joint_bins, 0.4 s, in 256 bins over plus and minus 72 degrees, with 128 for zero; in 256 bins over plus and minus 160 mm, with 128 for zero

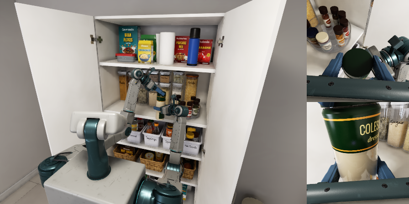R joints 59 -4 98 -128 88 -19, 711 -46 1476, 53 83 -18, 84 -54 -1, 63. L joints 89 -16 69 -142 110 -18, 702 -63 1589, 37 -71 -61, -89 -46 0, 61. Torso joints 885. Camera -310 -303 1903, 90 26 -35, 29 -96 2

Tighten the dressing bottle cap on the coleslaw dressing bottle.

134 133 110 157 135 112 122 132 132 115 145 128 114 118 128
